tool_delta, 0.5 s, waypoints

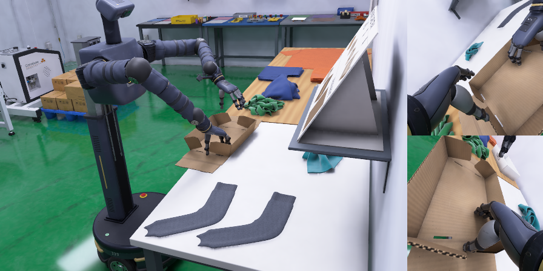R -3 759 1472, 1 100 -1, 77 0 64, 83, tips 15 -1 125, 22 95 126, 4 99 124, -13 97 121, -27 96 107. L 83 646 1685, 12 98 -14, -69 18 70, 96, tips 15 12 123, 21 -106 124, 4 -106 125, -12 -107 121, -28 -105 102. Base. Camera 1575, -3 42 91, 100 8 0

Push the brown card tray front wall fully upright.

R501496512504501500499t500499500i500501500m501497501r500500500l500501499 L552543505475499483500t500499500i500501500m500500500r500500500 B500500500
